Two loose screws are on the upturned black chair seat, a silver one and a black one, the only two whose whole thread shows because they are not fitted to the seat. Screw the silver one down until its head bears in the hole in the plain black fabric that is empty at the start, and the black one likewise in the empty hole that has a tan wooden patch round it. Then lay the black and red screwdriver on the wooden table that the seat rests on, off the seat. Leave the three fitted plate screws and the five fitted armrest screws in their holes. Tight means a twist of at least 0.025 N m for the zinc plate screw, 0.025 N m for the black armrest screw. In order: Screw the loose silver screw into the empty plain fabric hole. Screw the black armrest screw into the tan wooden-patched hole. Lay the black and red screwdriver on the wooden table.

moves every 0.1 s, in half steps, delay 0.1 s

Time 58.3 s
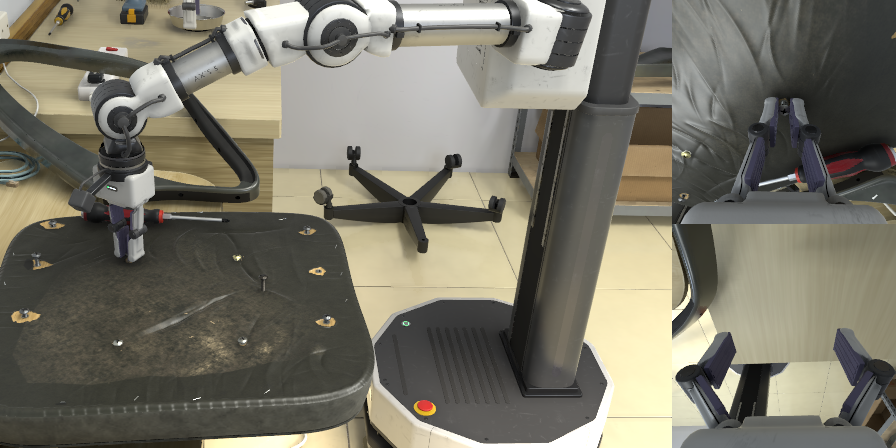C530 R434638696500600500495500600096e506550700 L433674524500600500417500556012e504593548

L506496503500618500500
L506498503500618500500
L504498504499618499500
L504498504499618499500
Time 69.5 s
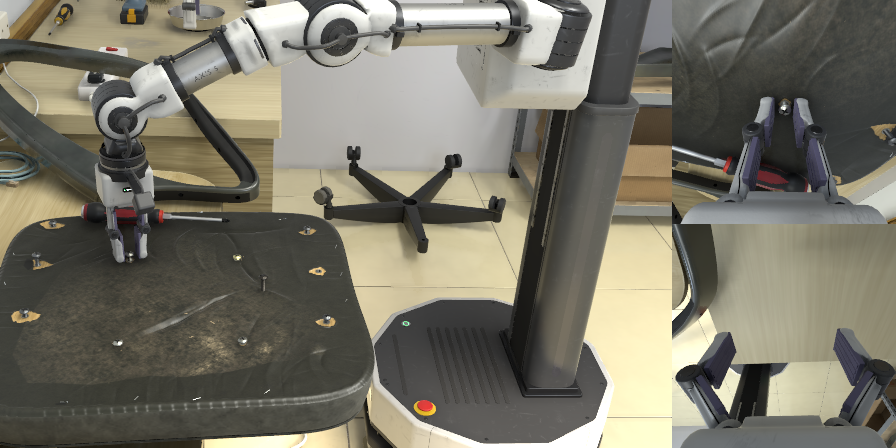C530 R434638696500600500495500600096e506550700 L433674524500600500415500448020e504593548

L506496503499382501500
L504496501499384501500
L503496503500390500500
L506498503500430500500
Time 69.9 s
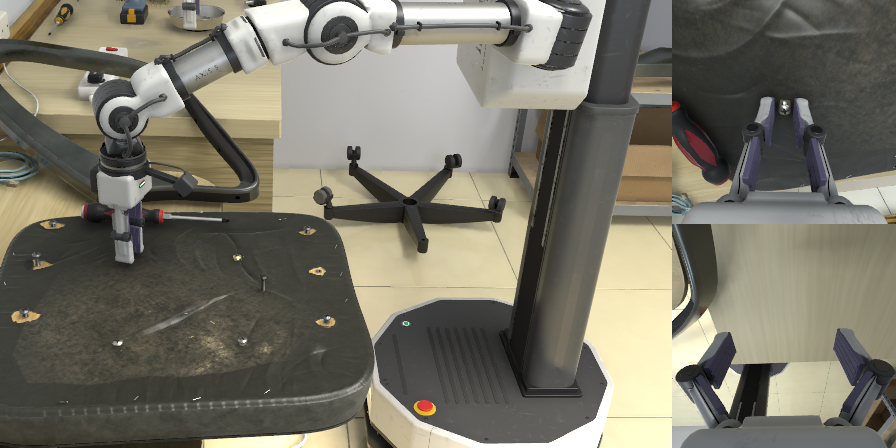C530 R434638696500600500495500600096e506550700 L433674524500600500486500401020e504592548

L506498503500476500500
hold
hold
L504498501499550501488
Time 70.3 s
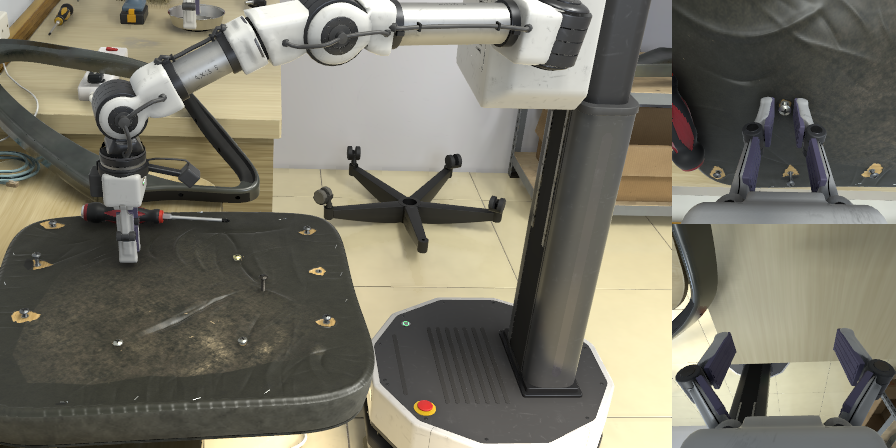C530 R434638696500600500495500600096e506550700 L433674524500600500506500400020e504593548

L504498501500598500500
L506498503500618500500
L504498504500618500500
L504498504500620500500
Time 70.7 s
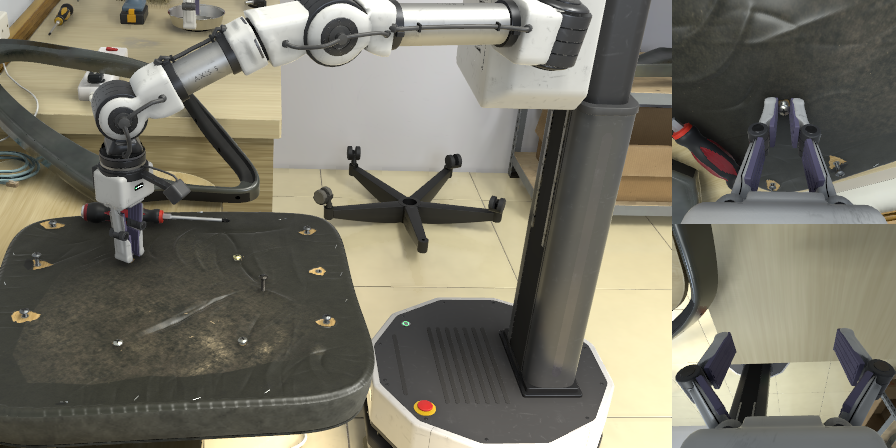C530 R433638696500600500495500600096e506550700 L433674523500600500441500419012e504593548

L504498504500618500496
L504498504500618500500
L506498503500616500500
L507498504500620500500
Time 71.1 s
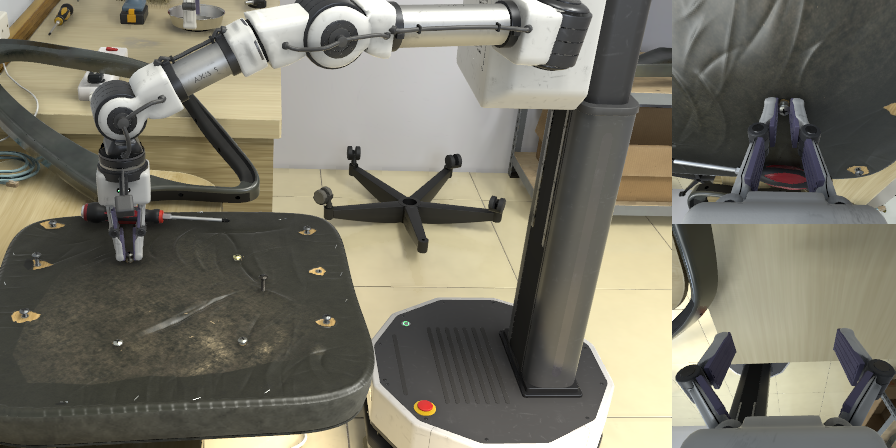C530 R434638696500600500495500600096e506550700 L433674523500600500400500493012e504594548

L507498504500620500500
L506498506500618500500
L506498506500618500500
L507498504500618500500
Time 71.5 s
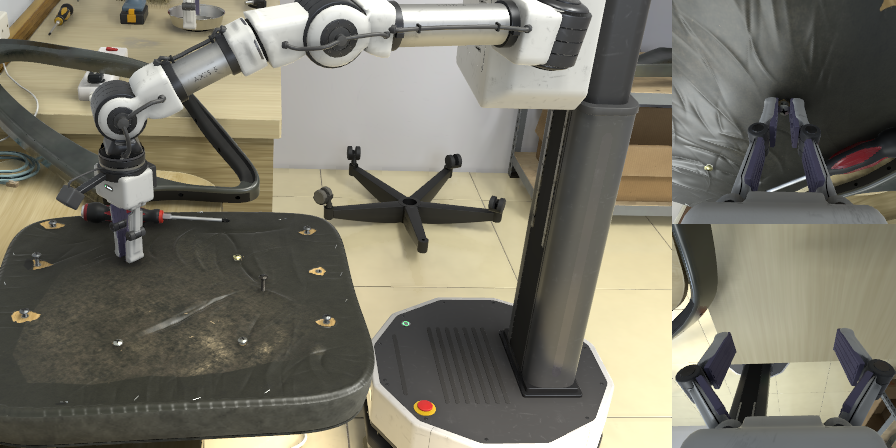C530 R433638696500600500495500600096e506550700 L433674524500600500432500573012e504593548

L507498504499618499500
L507498504499618499500
L507498504500618500500
L506498503500618500500
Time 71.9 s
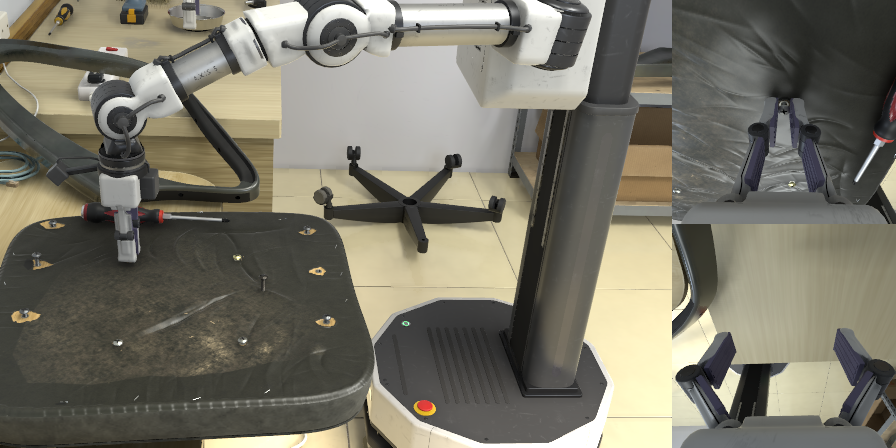C530 R433638696500600500495500600096e506550700 L433674524500600500514500599012e504593548

L506498503499620499500
L506498503499618499500
L506498503500620500500
L506498503500618500500
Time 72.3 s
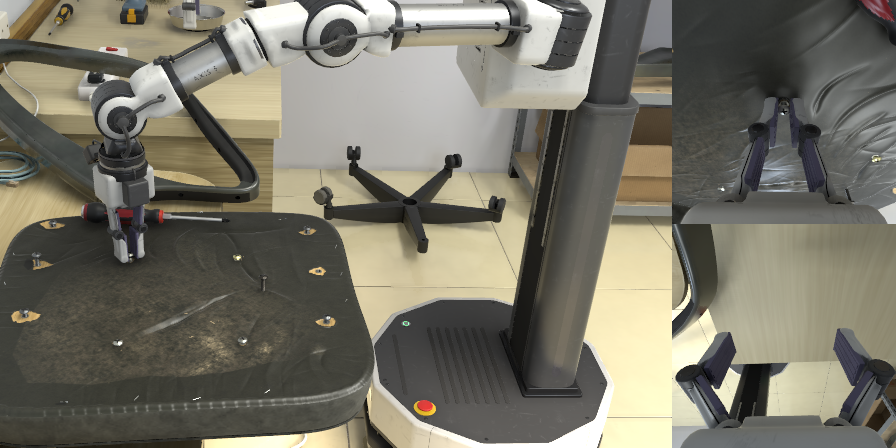C530 R434638696500600500495500600096e506550700 L433674524500600499586500552012e504593548

L506498503500618500500
L506498503500618500500
L506498503500618500500
L506498503500618500500
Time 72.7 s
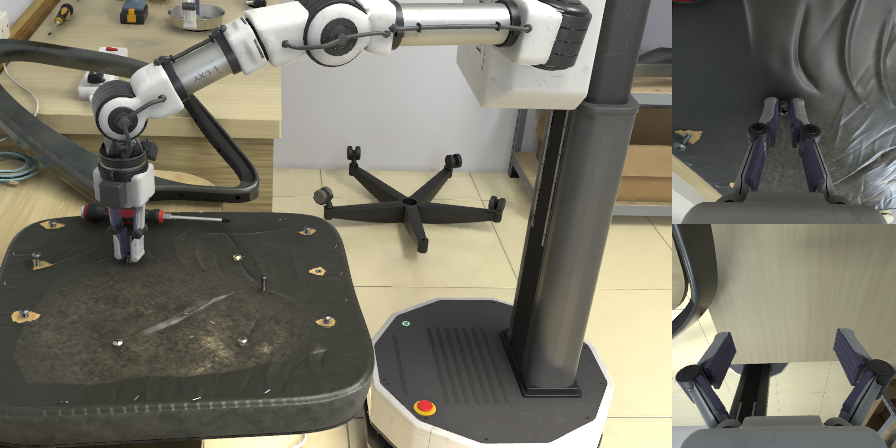C530 R434638696500600500495500600096e506550700 L433674524500600500594500466012e504593548

L506498503500610500500
L506498503500568500500
L506498503500526500500
hold
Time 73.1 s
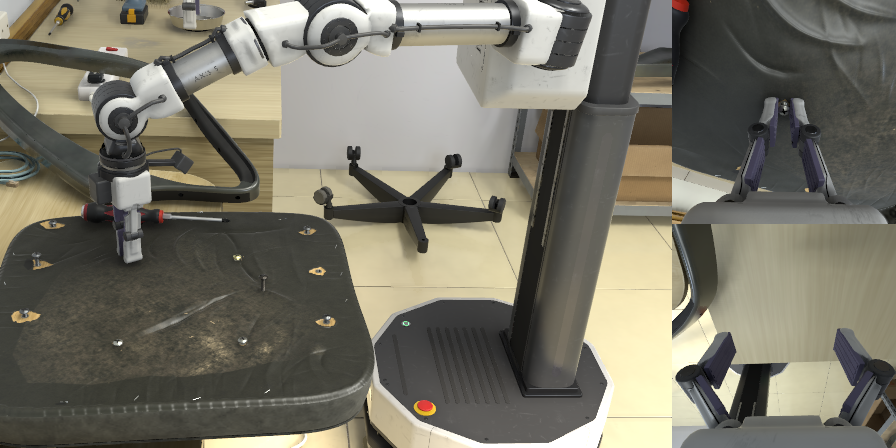C530 R434638696500600500495500600096e506550700 L433674524500600500556500417012e504593548

hold
L506498503500454500510
L506498503500408500508
L506498503500390500500
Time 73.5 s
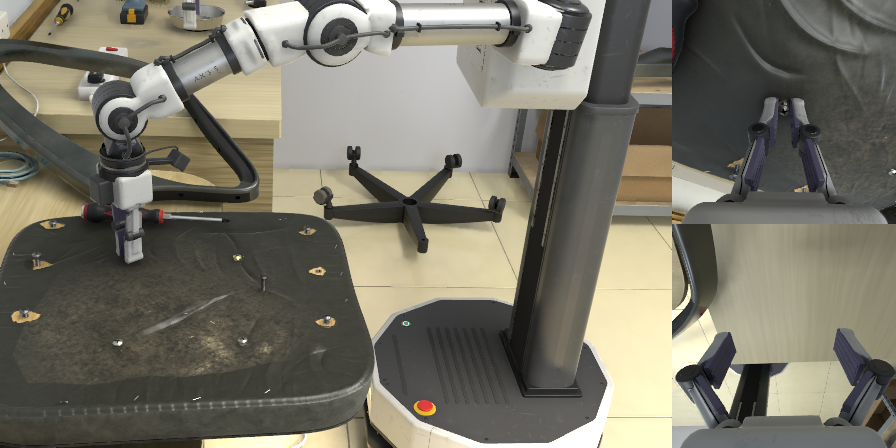C530 R434638696500600500495500600096e506550700 L433674524500600500573500431017e504593548

L503496503499390501500
L503496503499390501500
L506496503500390500500
L506496503500388500500
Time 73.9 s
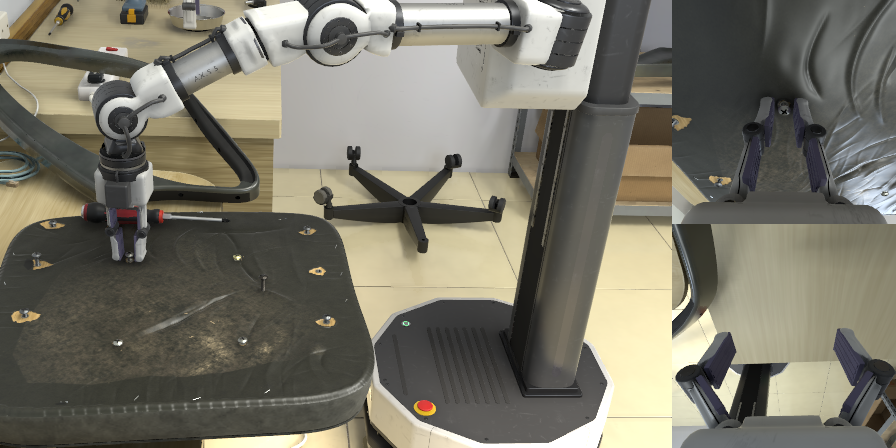C530 R434638696500600500495500600096e506550700 L433674524500600499600500506020e504593548

L504498501500390500500
L504498501500392500500
L506498503500390500500
L506496503500390500500
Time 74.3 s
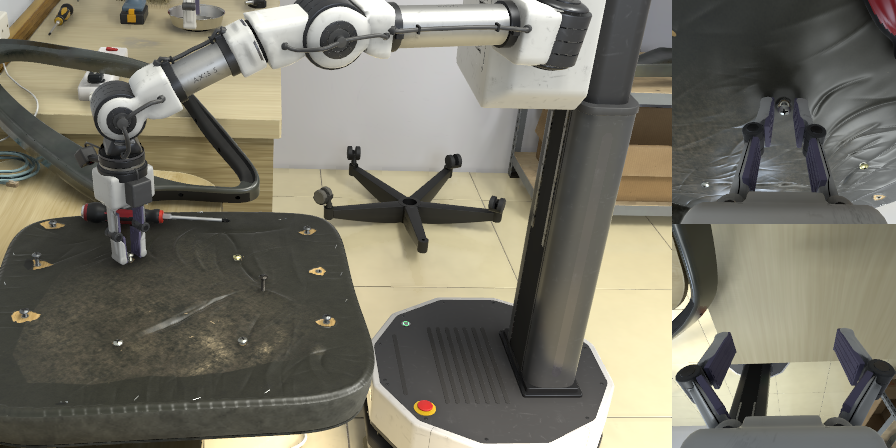C530 R434638696500600500495500600096e506550700 L433674524501600500563500578020e504594548

L506496503500390500500
L506498503500390500500
L506496503499390501500
L506496503499390501500
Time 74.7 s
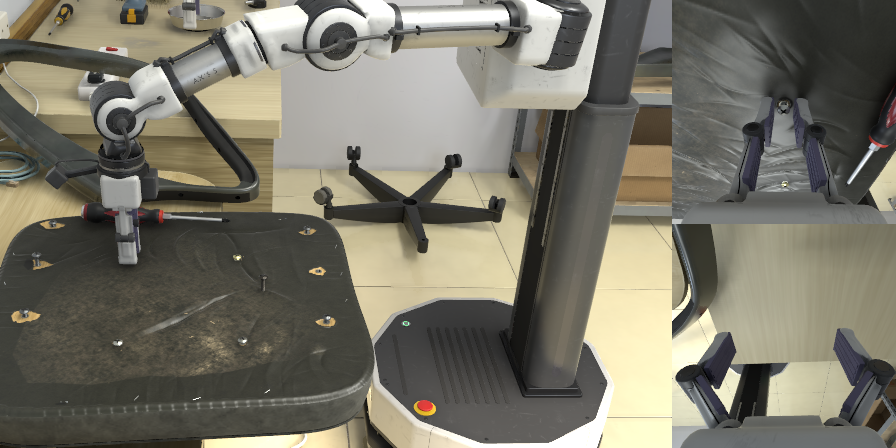C530 R434638696500600500495500600096e506550700 L433674524501600500485500599020e504595548

L506496503500390500500
L506498503500390500500
L506498503500390500500
L504496501501392501500
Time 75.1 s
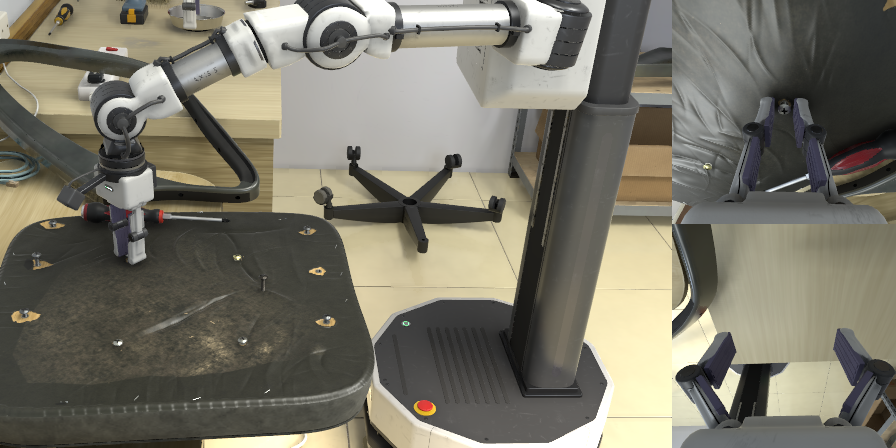C530 R434638696500600500495500600096e506550700 L433674524501600500418501557020e504594548

L504498501501390501500
L506498503500390500500
L506498503500390500500
L504496504499390501500
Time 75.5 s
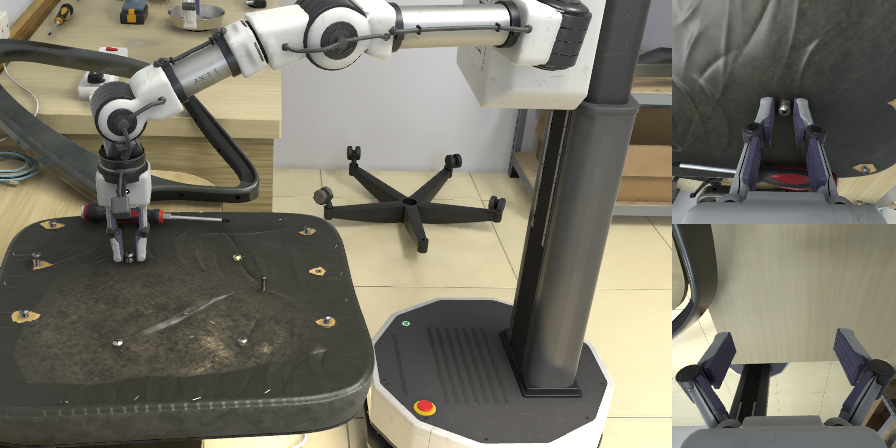C530 R434638696500600500495500600096e506550700 L433674524500600501402501478020e504594548

L506496503499390501500
L504496501500392500500
L504496501500392500500
L504498501500392500500
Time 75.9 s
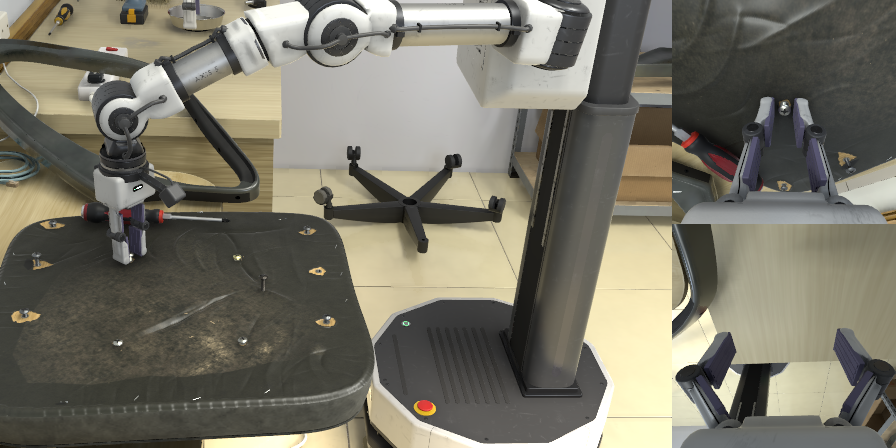C530 R434638696500600500495500600096e506550700 L433674524500600501450500413020e504593548

L504498504500398500500
L506498503500436500500
L504496501499476501500
L504496501
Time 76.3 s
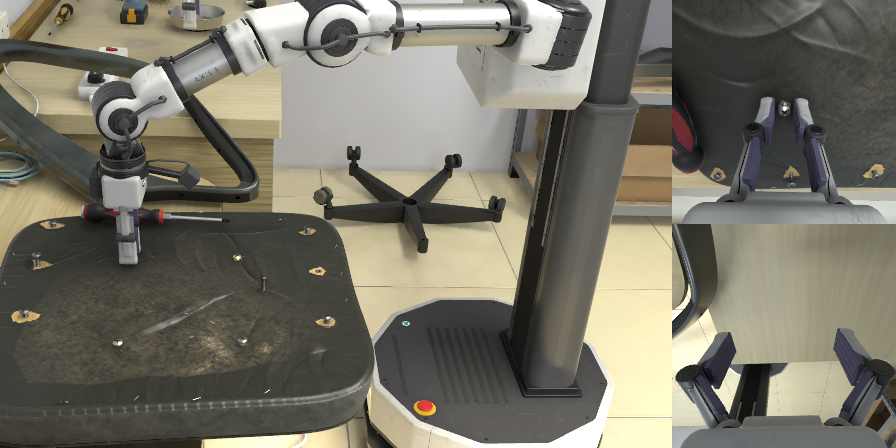C530 R434638696500600500495500600096e506550700 L433674524500600500507500400020e504593548

hold
L504496504500510500488
L504496504500550500500
L506498503500594500500
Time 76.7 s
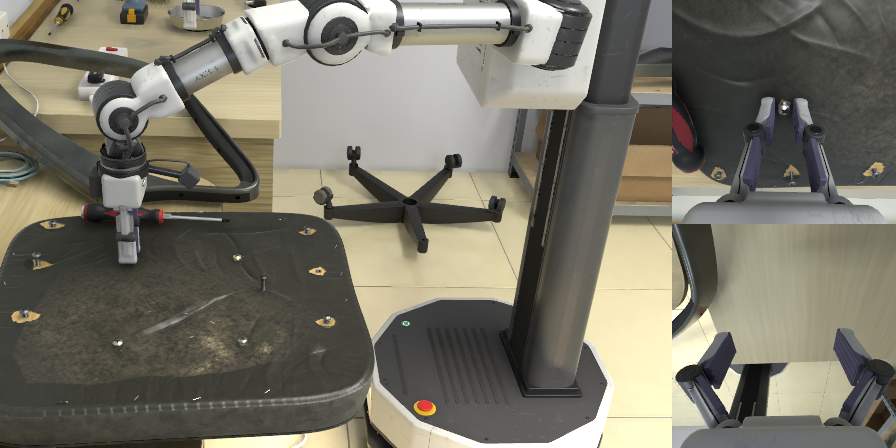C530 R434638696500600500495500600096e506550700 L433674524499600500500500400013e504593548

L506498503500614500500
L506498503500616500500
L506498503500618500496
L506498503500620500500
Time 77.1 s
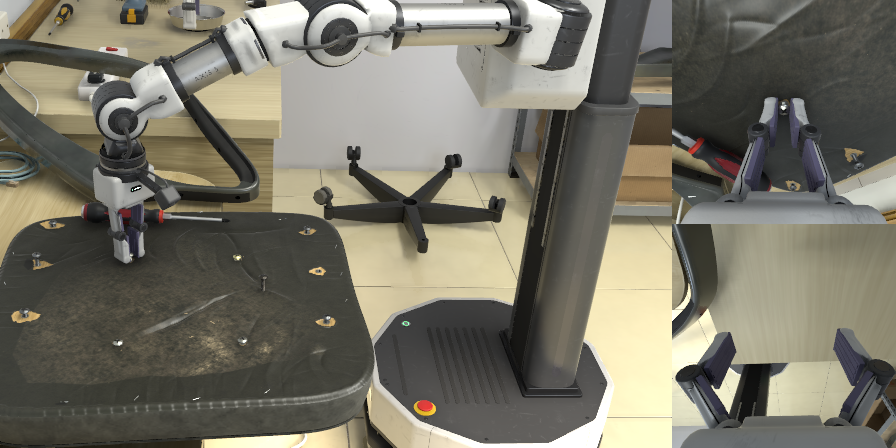C530 R434638696500600500495500600096e506550700 L433674524500600501426500433012e504593548

L506498503500618500500
L506498503500618500500
L506498503500618500500
L506498503499618499500
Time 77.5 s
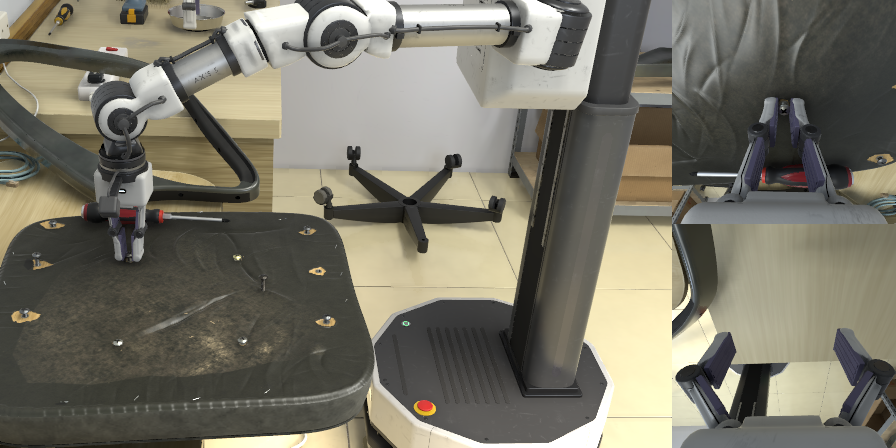C530 R434638696500600500495500600096e506550700 L433674524500600501401500516012e504594548

L506498503499618499500
L506498503500620500500
L506498503500618500500
L506498503500616500500
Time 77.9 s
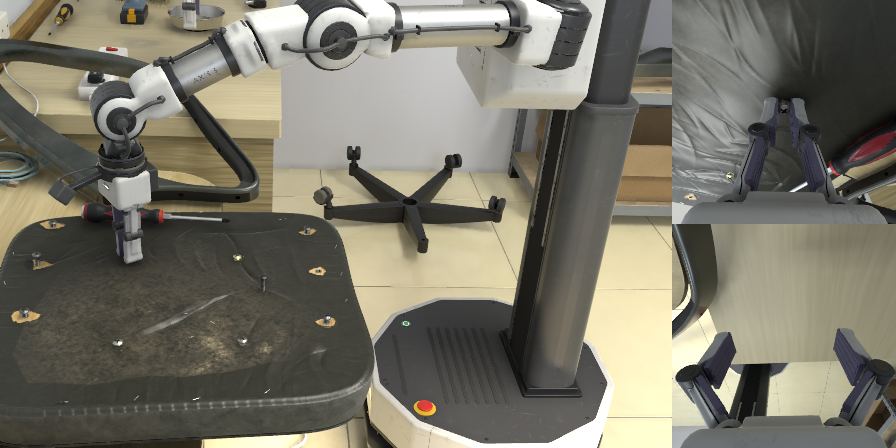C530 R434638696500600500495500600096e506550700 L433674524501600500450500587012e504594548

L506498503500618500500
L506498503500618500500
L506498503500618500500
L506498503500618500500
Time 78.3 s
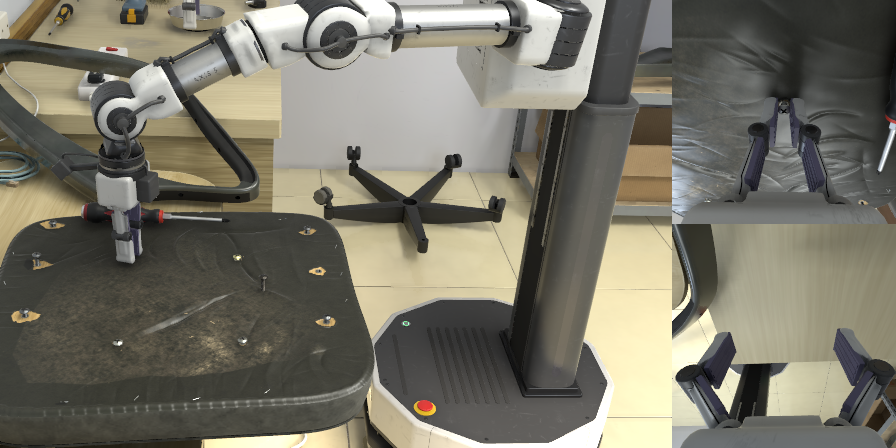C530 R434638696500600500495500600096e506550700 L433674524501600500535500594012e504594548

L506498503500618500500
L506498503500618500500
L506498503499618501500
L506498503499618501500
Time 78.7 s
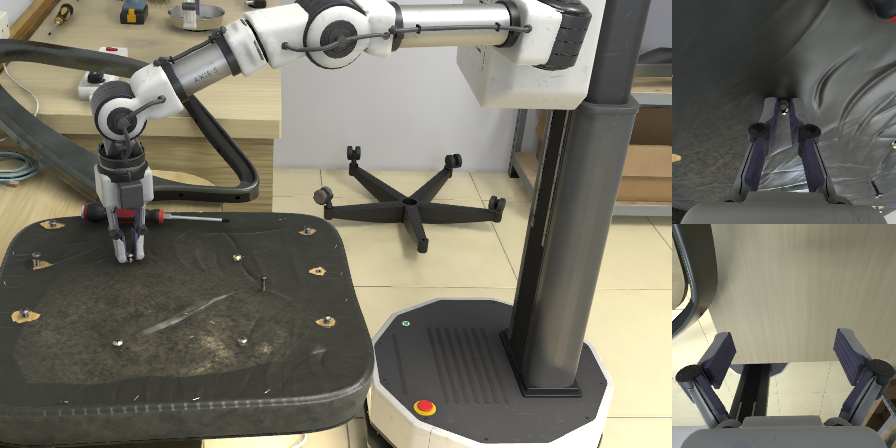C530 R434638696500600500495500600096e506550700 L433674524500600500595500532012e504594548

L506498503500618500500
L506498503500618500500
L506498503500620500500
L506498503500610500500
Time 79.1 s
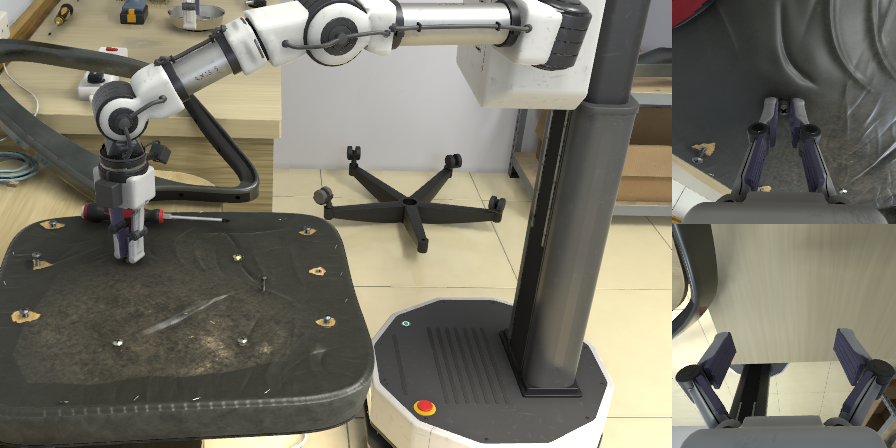C530 R434638696500600500495500600096e506550700 L433674524499600500585500447012e504593548

L506498503500570500500
hold
L506498503500504500500
hold
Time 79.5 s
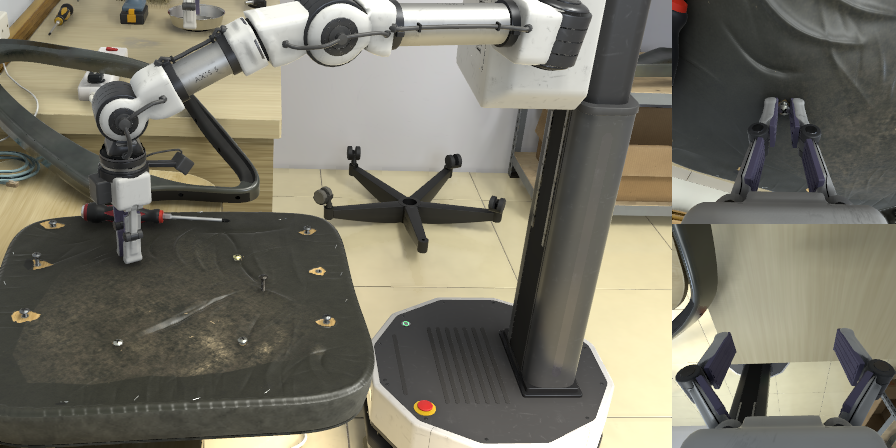C530 R434638696500600500495500600096e506550700 L433674524499600500556500417012e504593548

hold
L506498503500450500510
L506498503500402500508
L504498504500384500500
L504496504500382500500
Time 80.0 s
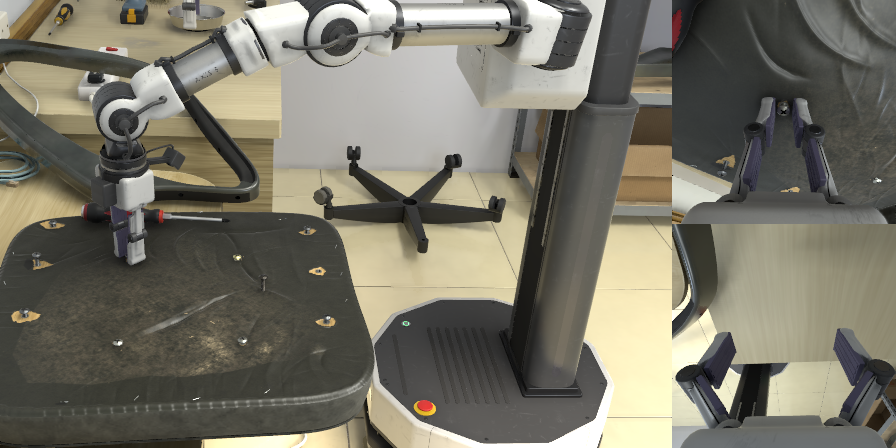C530 R434638696500600500495500600096e506550700 L433675524500600500581500442022e504593548

L506496503500382500500
L504496501500382500500
L504496501500380500500
L506498503500380500500
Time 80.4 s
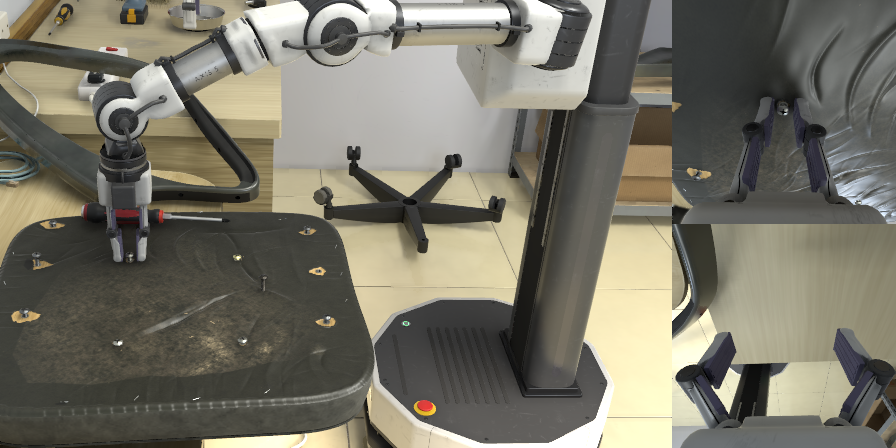C530 R434638696500600500495500600096e506550700 L433674524500600500597500526020e504593548

L506498503500382500500
L504496504500382500500
L503496503500382500500
L504498501500382500500
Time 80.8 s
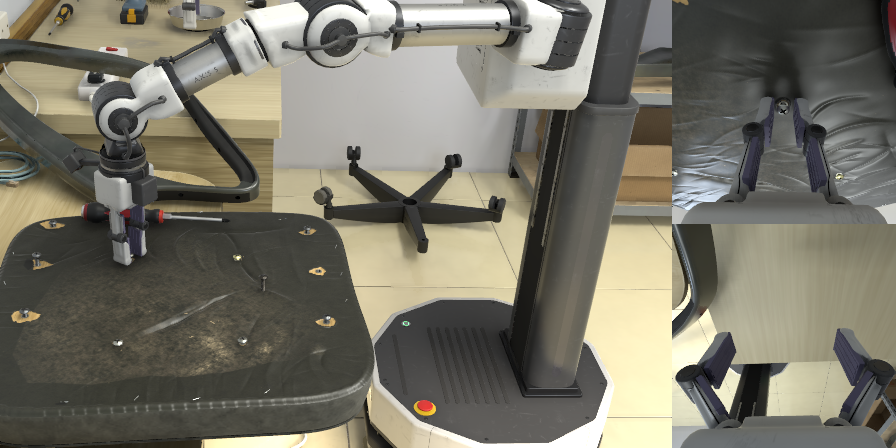C530 R434638696500600500495500600096e506550700 L433674524500600500541500591020e504593548

L506498503500382500500
L506498503500382500500
L506496503500382500500
L506496503500382500500
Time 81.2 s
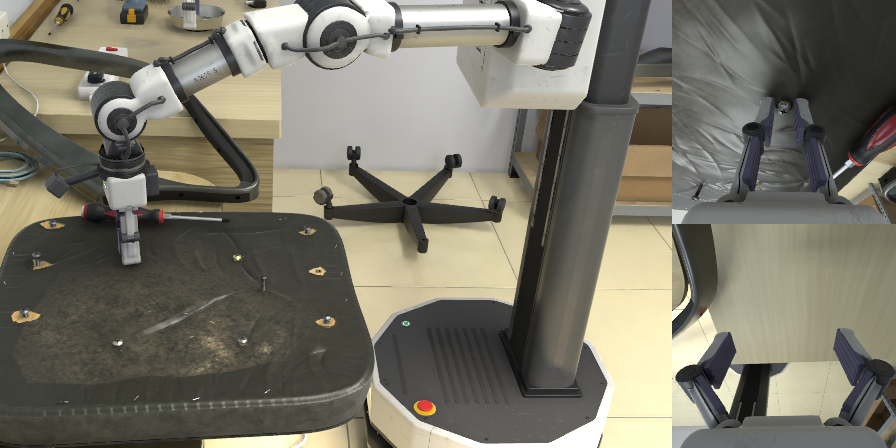C530 R434638696500600500495500600096e506550700 L433675524500600500455500589020e504594548

L506496503500382500500
L506498503500384500500
L506498503500382500500
L504496501499380501500
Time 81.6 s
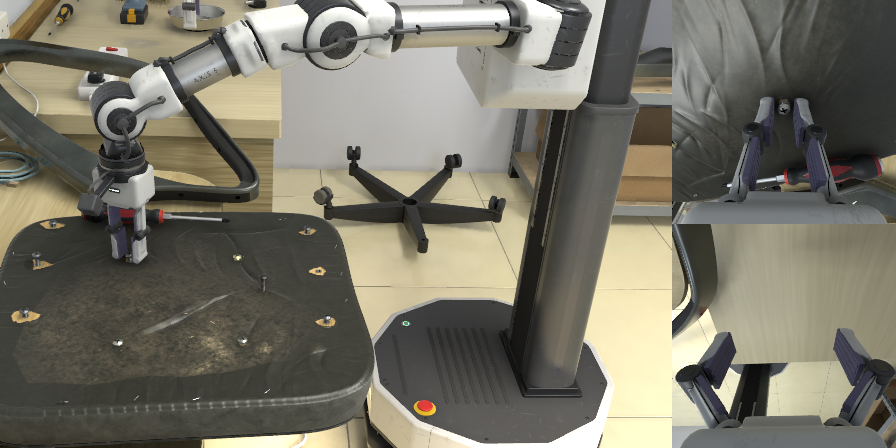C530 R434638696500600500495500600096e506550700 L433674524501600500403501522020e504594548

L504496501499380501500
L506498503500382500500
L506498503501382501500
L504498501499382501500
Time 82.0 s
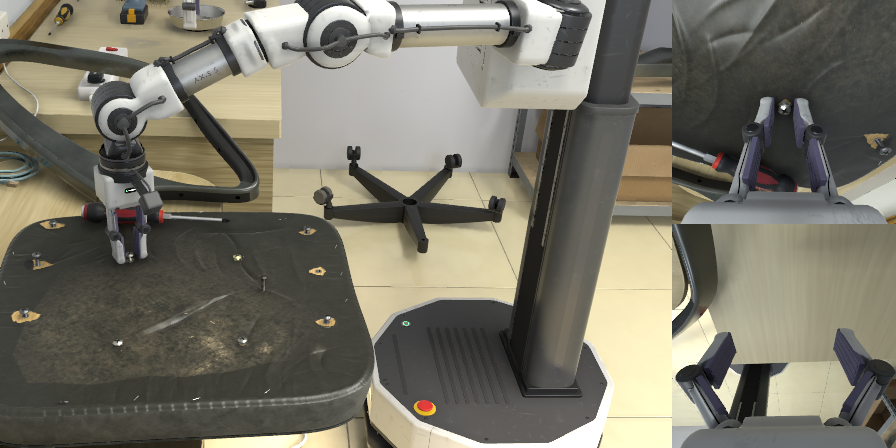C530 R434638696500600500495500600096e506550700 L433674524500600500422501438020e504594548

L504496501499382501500
L504496504500390500500
L506496503500430500500
hold
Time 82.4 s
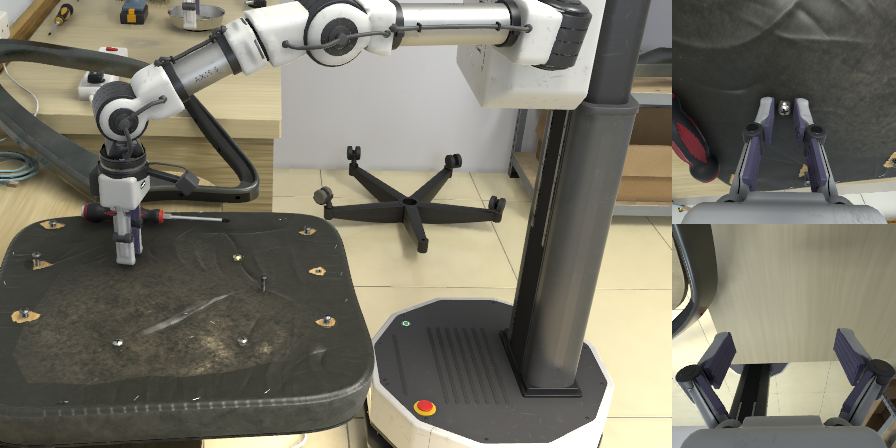C530 R434638696500600500495500600096e506550700 L433674524500600500496500400020e504593548

hold
L503496503500500500500
hold
L506498503
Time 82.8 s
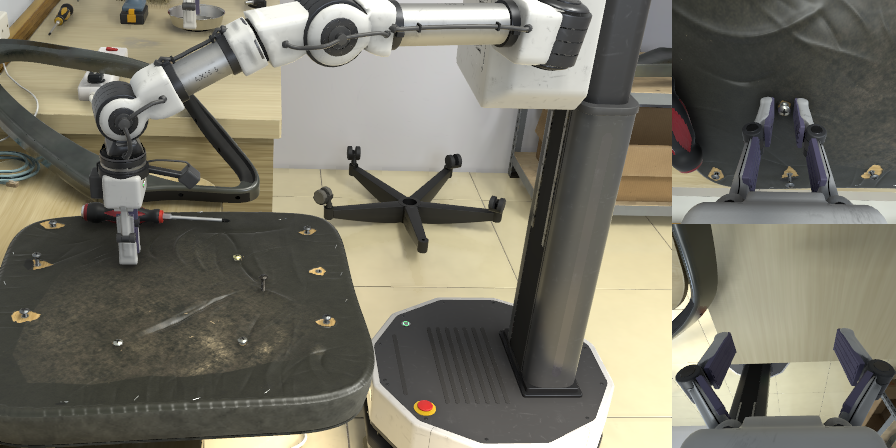C530 R434638696500600500495500600096e506550700 L433674524500600500507500400020e504593548

hold
hold
L504496501500550500487
L504496501500598500500
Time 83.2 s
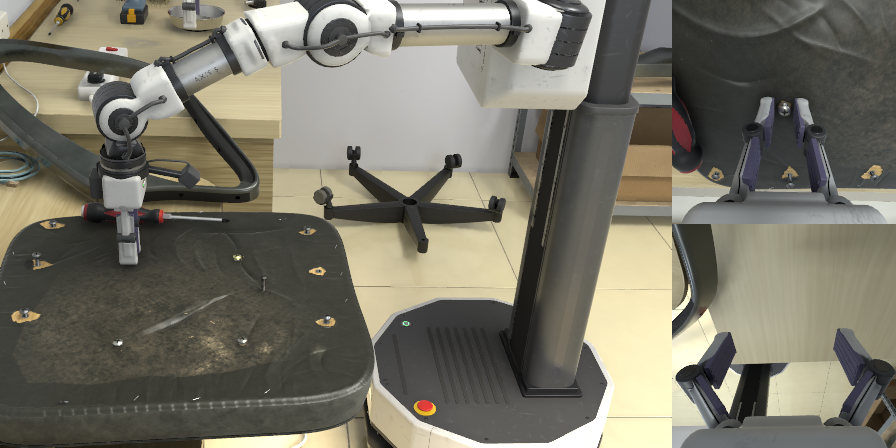C530 R434638696500600500495500600096e506550700 L433674524500600500507500400020e504593548

L506498503500616500500
L504498504500618500500
L504498504500618500500
L504498504501618501500
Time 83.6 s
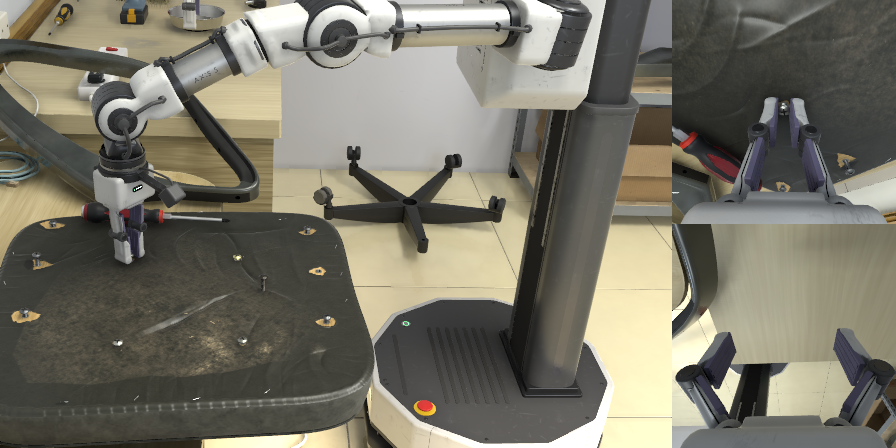C530 R434638696500600500495500600096e506550700 L433674523500600500433500425012e504594548

L504498504500618500504
L504498504500618500500
L506498506500618500500
L506498506500618500500
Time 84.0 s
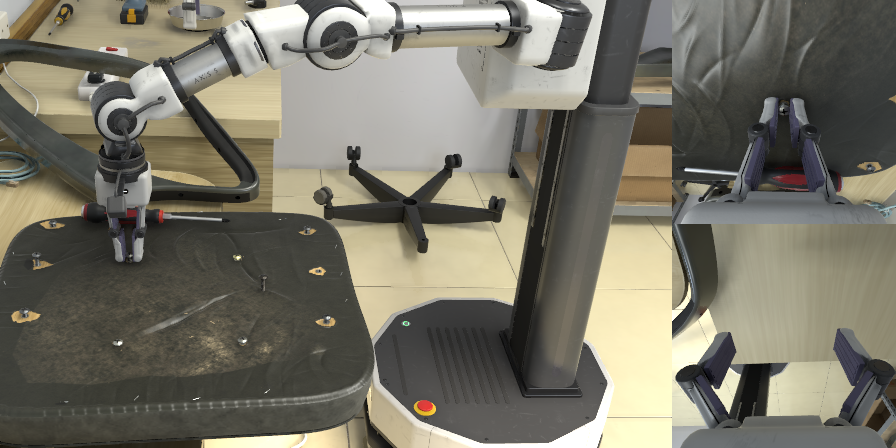C530 R434638696500600500495500600096e506550700 L433674523500600500400500504012e504594548

L507498504500618500500
L507498504500620500500
L507498504500620500500
L507498504499618499500
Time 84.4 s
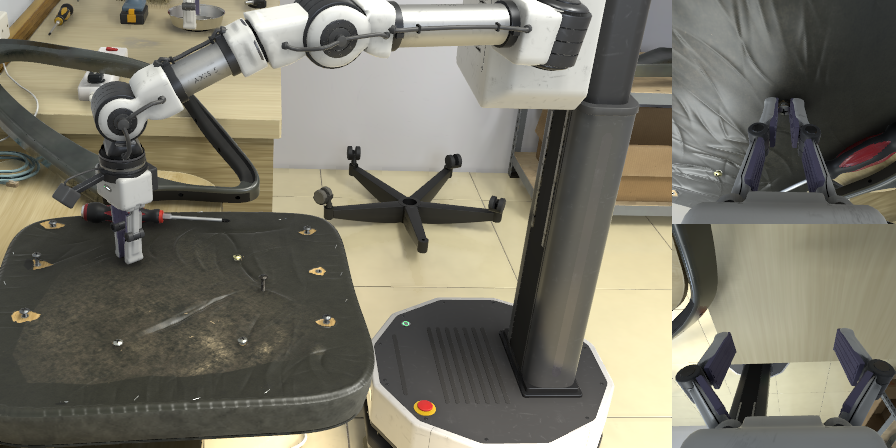C530 R433638696500600500495500600096e506550700 L433674524500600500440500580012e504593548

L507498504499618499500
L507498504501618499500
L506498503501616499500
L506498503500618500500
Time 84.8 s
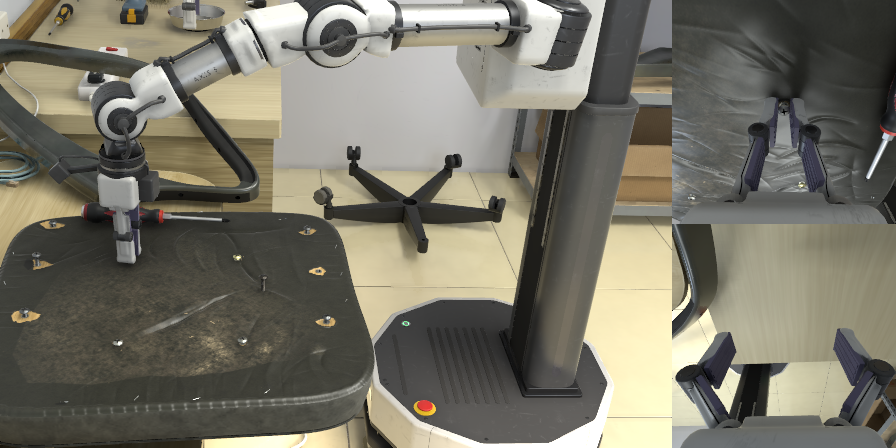C530 R433638696500600500495500600096e506550700 L433675524500600500524500597012e504594548

L506498503499618501500
L506498503500618500500
L506498503499618499500
L506498503499618501500
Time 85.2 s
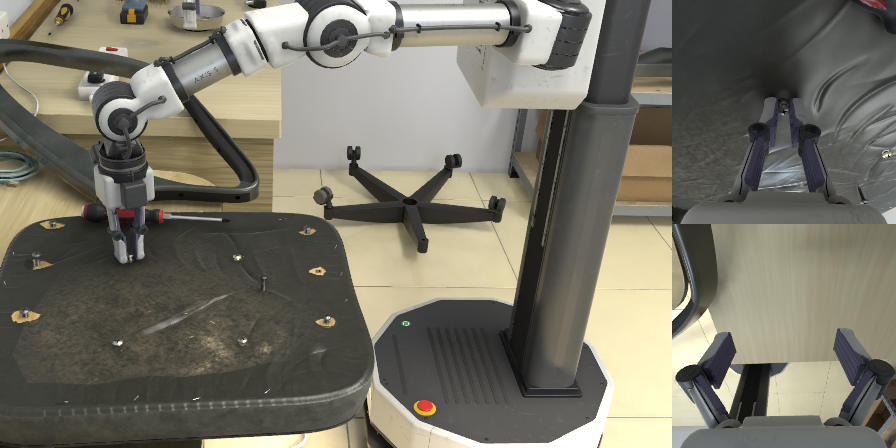C530 R434638696500600500495500600096e506550700 L433675524500600500590500543012e504594548

L506498503500620500500
L506498503500620500500
L506498503500620500500
L506498503500608500500
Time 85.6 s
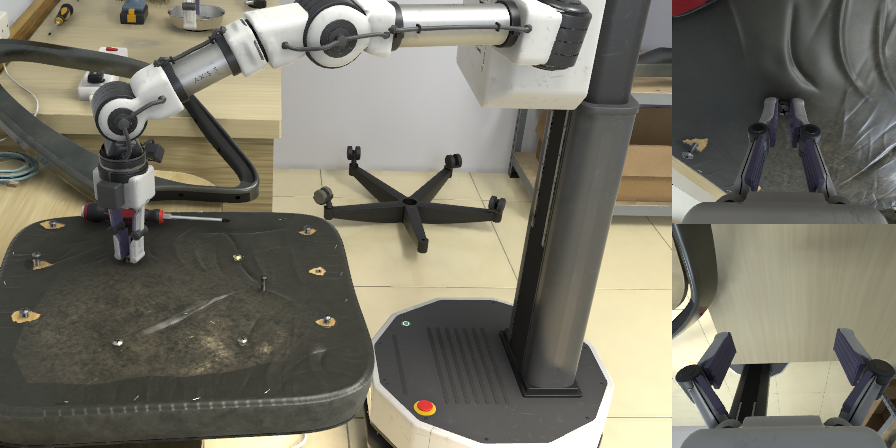C530 R433638696500600500495500600096e506550700 L433675524500600500590500456012e504593548

L506498503500570500500
hold
hold
L506498503500500500500
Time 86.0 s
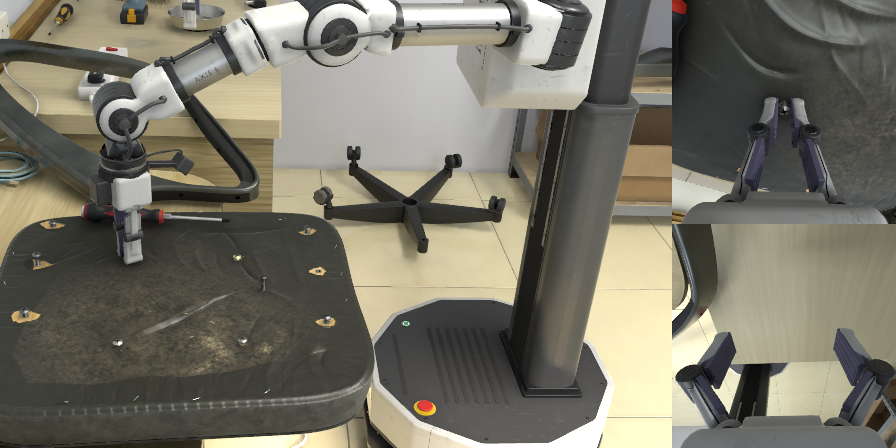C530 R434638696500600500495500600096e506550700 L433675524500600500556500417012e504593548

L506498503500492500510
L506498503500450500508
L504498501500406500500
L503496503500388500500
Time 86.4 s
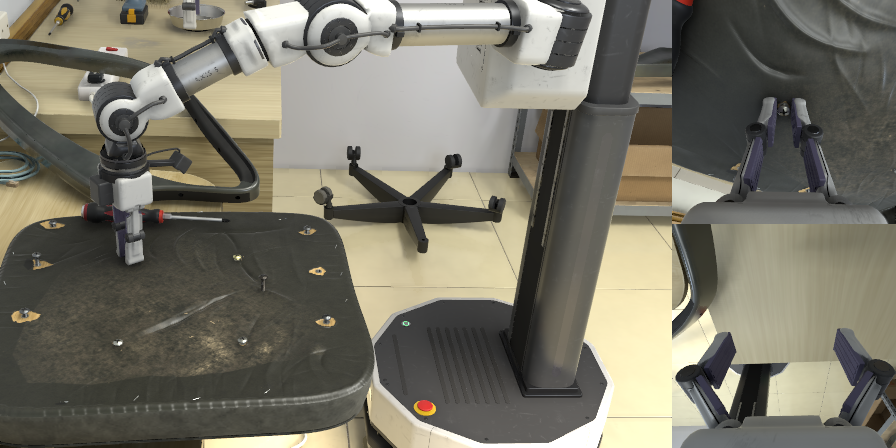C530 R434638696500600500495500600096e506550700 L433675524500600500568500427021e504593548

L503496503500382500500
L504496501499382501500
L506496503499382501500
L506496503500382500500
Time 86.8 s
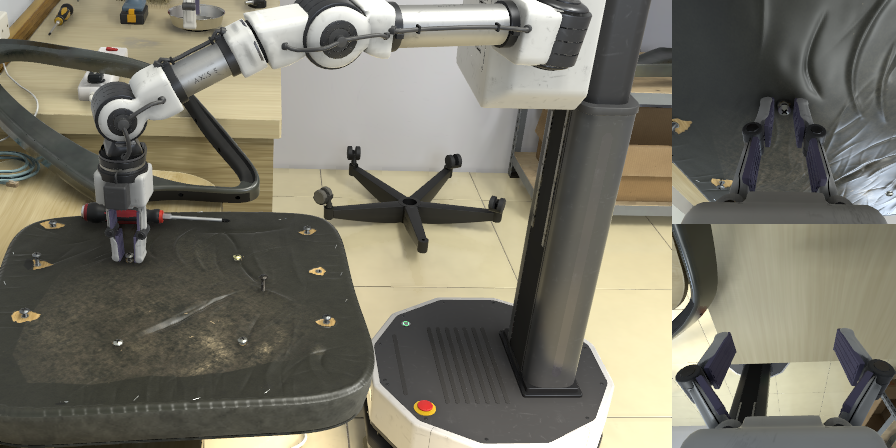C530 R433638696500600500495500600096e506550700 L433675524500600500600500504020e504593548

L506498503500382500500
L504498501500382500500
L503496503500384500500
L506498503500382500500
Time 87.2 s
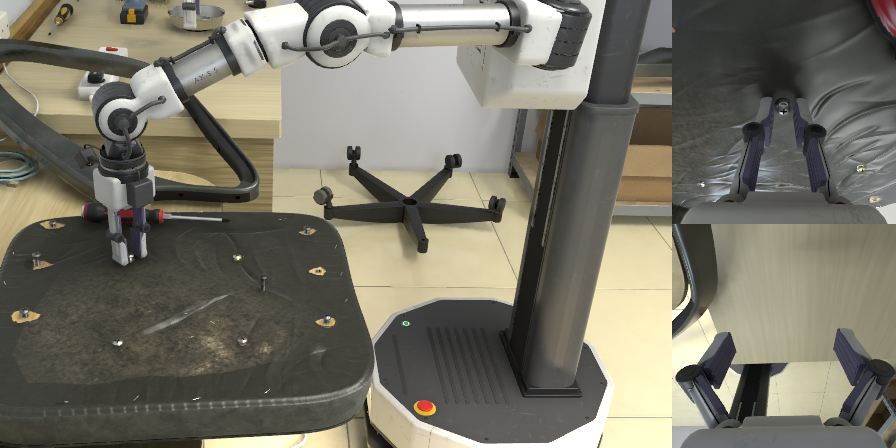C530 R434638696500600500495500600096e506550700 L433675524500600500560500580020e504594548

L506498503500380500500
L506496503500382500500
L506496503500382500500
L506496503499382501500
